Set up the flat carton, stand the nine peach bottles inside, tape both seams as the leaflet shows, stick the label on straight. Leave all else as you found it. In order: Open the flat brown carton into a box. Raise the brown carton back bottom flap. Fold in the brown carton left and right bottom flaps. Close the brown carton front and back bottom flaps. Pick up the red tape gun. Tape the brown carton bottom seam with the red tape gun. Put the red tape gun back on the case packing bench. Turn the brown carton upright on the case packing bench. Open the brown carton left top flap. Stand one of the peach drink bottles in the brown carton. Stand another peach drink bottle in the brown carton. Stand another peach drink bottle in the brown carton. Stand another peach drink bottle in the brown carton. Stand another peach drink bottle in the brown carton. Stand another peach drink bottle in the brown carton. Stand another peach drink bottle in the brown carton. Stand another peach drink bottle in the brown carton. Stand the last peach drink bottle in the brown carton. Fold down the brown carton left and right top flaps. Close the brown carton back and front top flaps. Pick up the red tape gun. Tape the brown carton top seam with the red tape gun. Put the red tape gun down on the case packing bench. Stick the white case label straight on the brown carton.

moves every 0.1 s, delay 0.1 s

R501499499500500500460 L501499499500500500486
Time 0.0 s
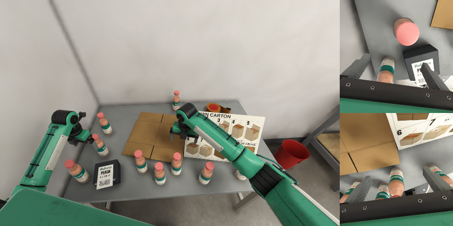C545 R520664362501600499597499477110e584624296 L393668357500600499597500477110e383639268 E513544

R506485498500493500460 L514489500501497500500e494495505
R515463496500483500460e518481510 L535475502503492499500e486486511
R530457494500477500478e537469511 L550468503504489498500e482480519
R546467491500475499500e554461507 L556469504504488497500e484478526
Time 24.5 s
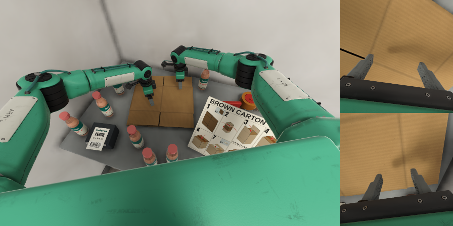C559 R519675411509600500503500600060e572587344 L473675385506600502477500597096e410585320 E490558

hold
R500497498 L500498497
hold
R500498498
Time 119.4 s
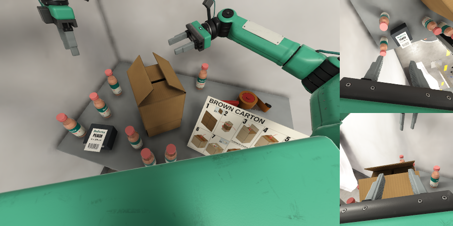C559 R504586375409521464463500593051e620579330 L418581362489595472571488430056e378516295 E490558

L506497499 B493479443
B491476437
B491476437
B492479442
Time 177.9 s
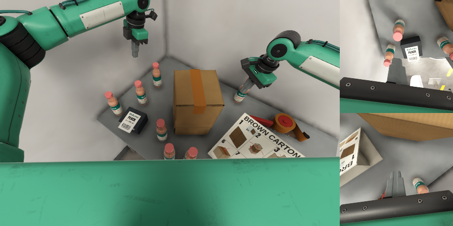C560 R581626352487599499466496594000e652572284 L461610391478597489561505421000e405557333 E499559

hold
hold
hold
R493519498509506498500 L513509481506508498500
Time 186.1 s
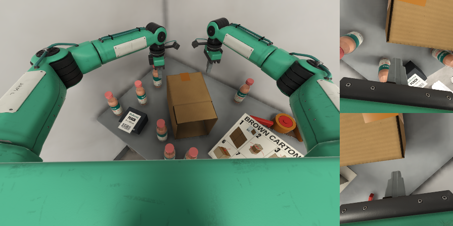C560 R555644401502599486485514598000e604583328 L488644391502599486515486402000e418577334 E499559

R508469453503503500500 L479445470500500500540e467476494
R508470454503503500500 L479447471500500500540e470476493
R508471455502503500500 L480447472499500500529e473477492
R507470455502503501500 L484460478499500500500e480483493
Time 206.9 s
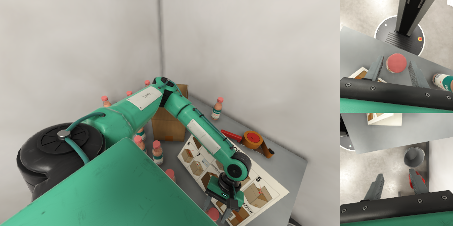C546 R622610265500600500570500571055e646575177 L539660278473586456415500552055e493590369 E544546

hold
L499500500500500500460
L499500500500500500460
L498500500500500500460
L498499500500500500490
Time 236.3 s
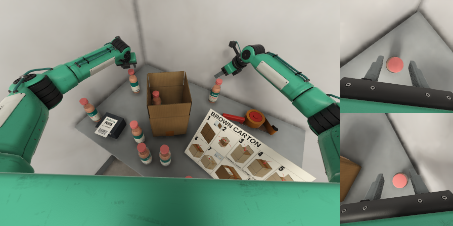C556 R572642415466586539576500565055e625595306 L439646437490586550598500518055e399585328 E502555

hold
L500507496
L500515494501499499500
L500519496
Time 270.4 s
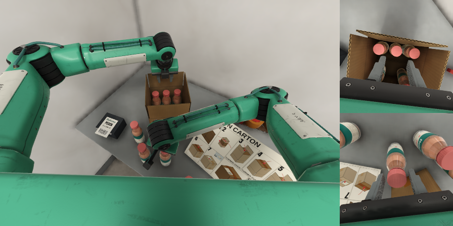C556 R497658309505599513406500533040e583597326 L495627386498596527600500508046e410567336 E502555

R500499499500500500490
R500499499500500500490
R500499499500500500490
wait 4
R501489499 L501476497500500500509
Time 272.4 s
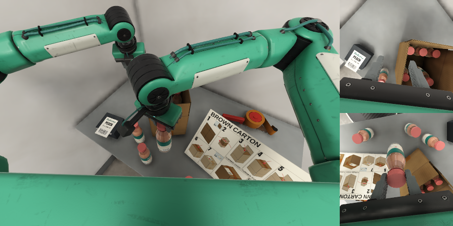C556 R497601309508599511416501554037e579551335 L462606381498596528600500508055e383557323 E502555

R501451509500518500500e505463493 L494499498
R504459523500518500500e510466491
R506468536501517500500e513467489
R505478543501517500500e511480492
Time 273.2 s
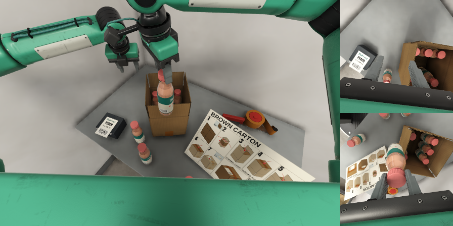C556 R499575337513599505456501590037e585527330 L458607381498596528600500508055e378557320 E502555

R505491549500517500500e494502502
R504491549501518500500e490500502
R504493548501517500500e486501503
R506499546501512500500e487505504
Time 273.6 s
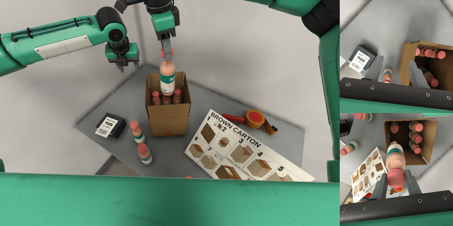C556 R501572359514599501482501598037e582526330 L458607381498596528600500508055e378557320 E502555

R507510540501507500500e489511505
R508528525501504500500e498518505
R508542509e503523506
R510544500e508524505
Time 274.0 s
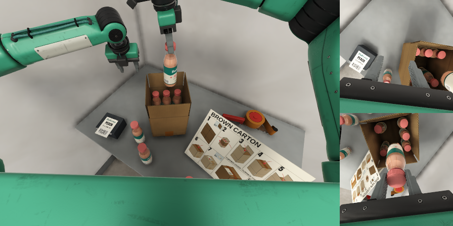C556 R504580374514599501493500600037e579530332 L458607380498596528600500508055e378557320 E502555

R511540499e510522503
R510541499e508523503
R509541498e505522503
R505526498 L500499499
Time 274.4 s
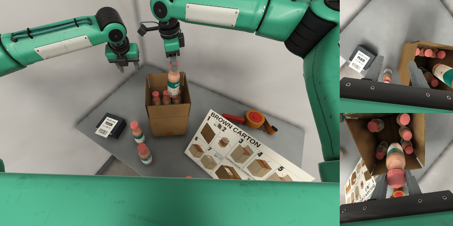C556 R508600375514599501492500600037e583540333 L458607380498596528600500508055e378557320 E502555

R502507498
hold
hold
hold
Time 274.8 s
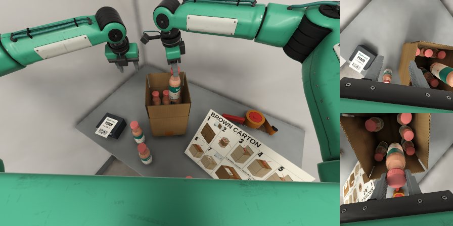C556 R508604374514599501492501600037e585543333 L458607380498596528600500508055e378557320 E502555

hold
hold
L502499499
hold
hold
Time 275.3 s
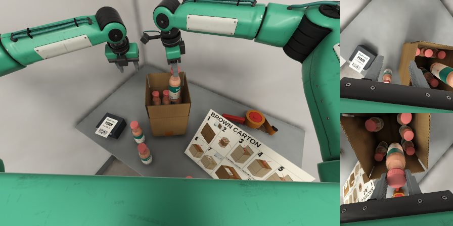C556 R508604374514599501492501600037e585543333 L458607380498596528600500508055e378557320 E502555

hold
R508520495
R514541492
R513551494500501501500
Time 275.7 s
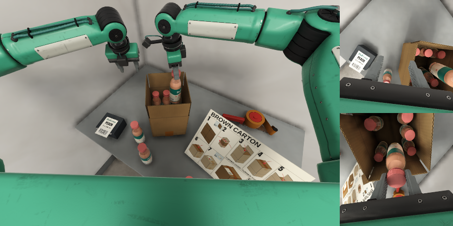C556 R511611373515599501492500600037e586545334 L458607381498596528600500508055e379557320 E502555

R507551497e502526501
R502552498500500500500
R500551499
R501550498
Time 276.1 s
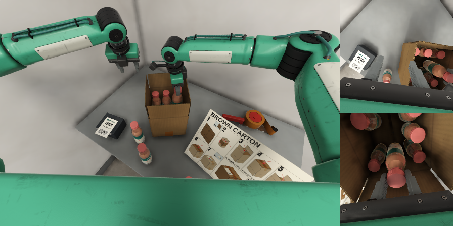C556 R513635373514599501493500600037e588558334 L458607381498596528600500508055e378557320 E502555

R504545499e493526500
R507534499e497518499
R509521499e500512499
R508511499
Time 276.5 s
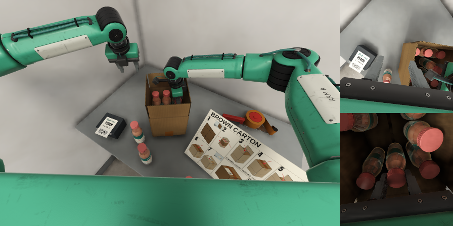C556 R514653372514599501493500600037e587568333 L458607380498596528600500508055e378557320 E502555

R505505499
R502502499
hold
hold
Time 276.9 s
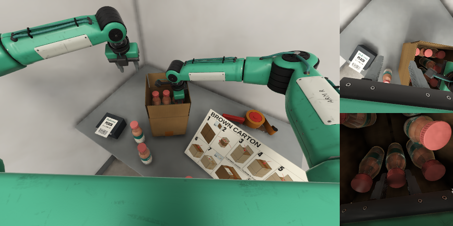C556 R516656373514599501493500600037e588570333 L458606381498596528600500508055e378557320 E502555

R501499499500500500510
R501499499500500500509
hold
hold
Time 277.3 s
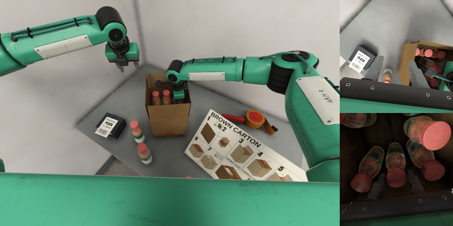C556 R516656373514599501493500600046e587570333 L458606381498596528600500508055e378557320 E502555

R501497498
R499487498
R497478499
R498483499
hold
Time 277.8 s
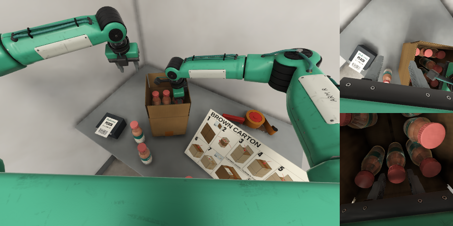C556 R516652373514599501493500600046e588568333 L458607381498596528600500508055e378557320 E502555

hold
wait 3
R501499498
R501499498
hold
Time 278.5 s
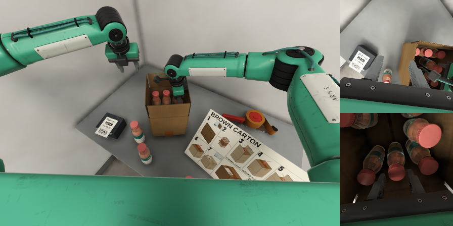C556 R515650373514599501493500600046e588567333 L458606381498596528600500508055e378557320 E502555

hold
R495477498
R490454498e495476503
R491445498e497470502
R494447497e498473501 Le502499502
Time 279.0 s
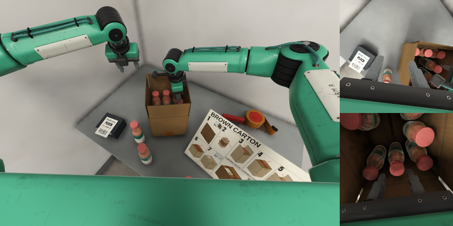C556 R513640372514599501493500600046e587562334 L458607381498596528600500508055e378557320 E502555

R497448498e498474500
R498449499
R497453499
R496460498
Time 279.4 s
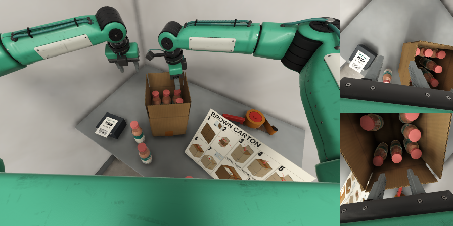C556 R511617372514599501493500600046e588549334 L458606381498596528600500508055e378557320 E502555

R497477498
hold
hold
hold
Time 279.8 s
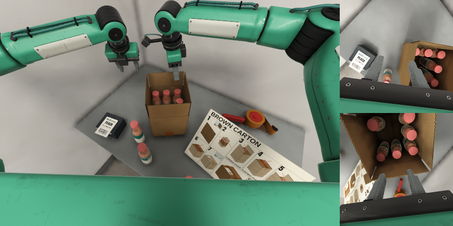C556 R509606372514599501493500600046e587545333 L458606381498596528600500508055e378557320 E502555

hold
R508504475498506498509e509500498 L506500470494496495500
R514510451496513496500e517501496 L511502442488491491500
R517512442495516495500e517504496 L512502431486490490500
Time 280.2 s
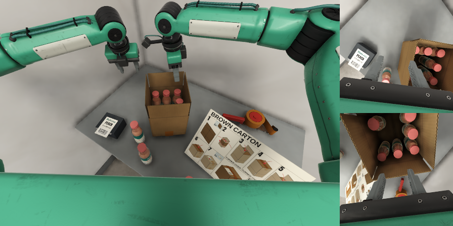C556 R511607368515599499497502600055e588545332 L459607375500597524599497511055e377557318 E502555

R517512442494516494500e516505496 L513502431485490490500
R517513444494515494500e512506497 L513503432484489491500
R516513444495515494500e512507497 L513503433484489491500
R517513443495516493500e511507497 L512505433483490492500
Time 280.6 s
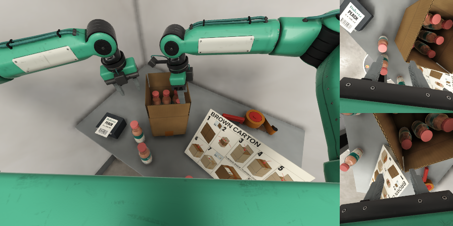C556 R517613344522597488520508598055e595546331 L464608347512599504595487528055e370561314 E502555

R517512443495516492500e508508498 L512509434483490493500
R517512443495515492500e507508498 L511522442483490493500
R517513443496515492500e507508498 L510536452482490494500
R516512444496515492500e503508499 L507549469481490495500
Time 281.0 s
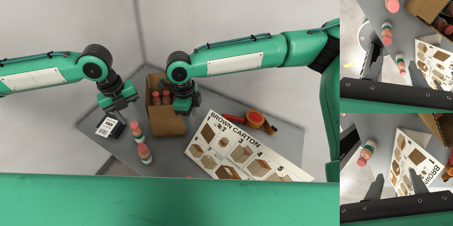C556 R524619319528593476543510590055e600549330 L469614320524595483587486546055e365567308 E502555

R516512444496515491500 L505556484482490495500
R516515444496514490500 L503560492482491495500
R515520448496514490500 L502556495483492496500
R510532464497514490500 L502534498490495498500
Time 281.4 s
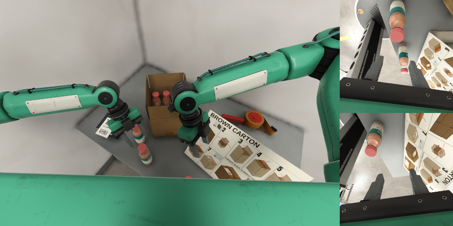C556 R531626295534587465563506578055e600555330 L471639310535585461579495562055e364582303 E502555

R505543481497513491500
R503530492498508494500 L501500499
hold
hold
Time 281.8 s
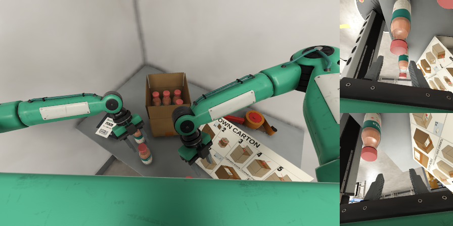C556 R534640285539581455576500565055e598566331 L471648310539581455576500565055e365587301 E502555

hold
L500507498
L500516497
L501519497
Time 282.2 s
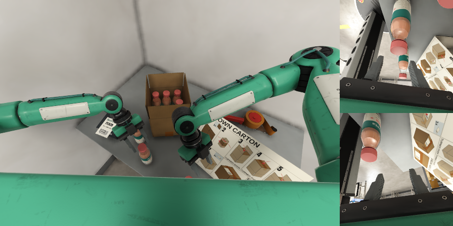C556 R534640285538581455576500565055e598566331 L471650310538581456576499565055e365587301 E502555

L501517498
L500513499
L500509499
L501504499
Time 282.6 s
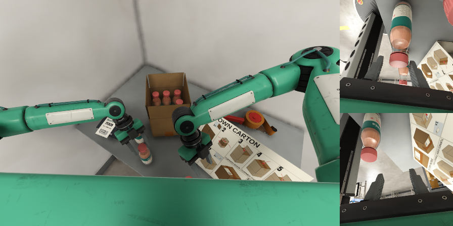C556 R534640285538581455576500565055e598566331 L471657309538581456576500565055e366591300 E502555

hold
hold
L500499499500500500460
L500499499500500500460
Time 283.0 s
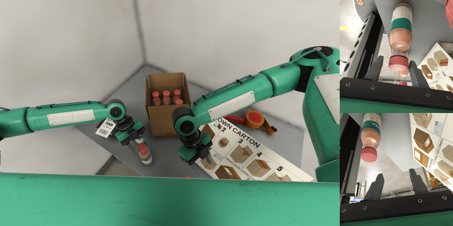C556 R534640285538581455576500565055e598566331 L471659309538581456576499565055e366591300 E502555

L501500499500500501460
L501500499500500501490
L500500499500500500490
L500500499500500500490
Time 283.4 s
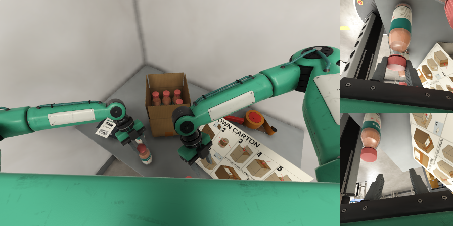C556 R534640285538581455576500565055e598566331 L471659309538581455576500565037e366591301 E502555

hold
hold
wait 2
L500489499
L500477499
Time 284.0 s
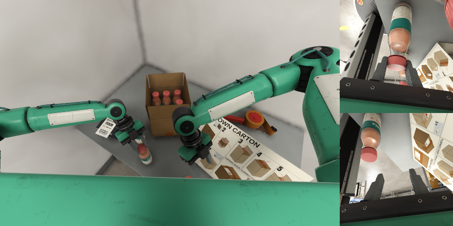C556 R534640285538581455576500565055e598566331 L471658309538581455576500565037e366591301 E502555

L501462499
L501452498
L501448498e495478504
L501448499e496477505
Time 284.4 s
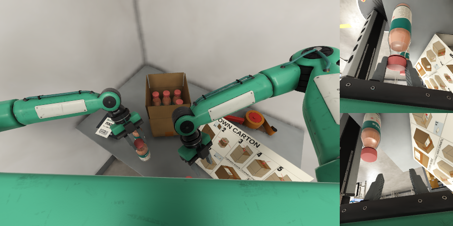C556 R534640285538581455576500565055e598566331 L471641309538581456576500565037e364586301 E502555

L501449499e498479505
L501450499e497480504
L501449498500499500500e498480504
L501449498500498500500e499479504
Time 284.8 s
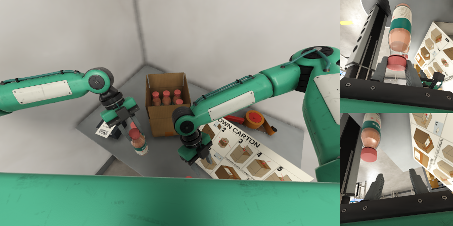C556 R534640285538581455576500565055e598566331 L471619309538581456576500566037e363576303 E502555

L501449498500498500500
L501449500500498499500
L502450502500498499500
L504452506500498500500
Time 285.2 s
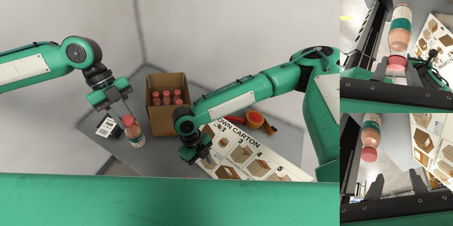C556 R534640285538581455576500565055e598566331 L471596309540581457573500568037e362566304 E502555

L510458517500498500500
L516466528500498500500
L520477537500497500500
R501500499 L522485542501497499500e525492524
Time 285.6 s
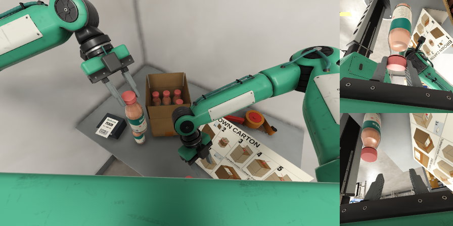C556 R534640285538581456576500565055e598566331 L476580319541581458571501570037e368559311 E502555

L522489543501498499500e527494524
R498501497 L522490543500498500500e529495523
R488507490 L522491543500497500500e531495523
R477513483 L522490544501497500500e531495521
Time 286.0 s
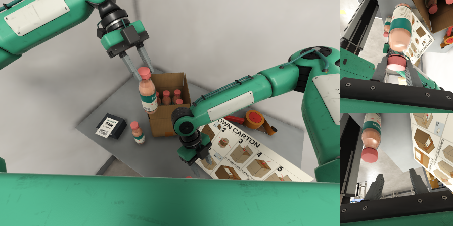C556 R533641284538581455576500565055e597566331 L485575339542581459569501573037e380556321 E502555

R471516481 L521491543501497499500e531493519
R472516481 L521493542500497499500
R483509488 L521499540
L520510535
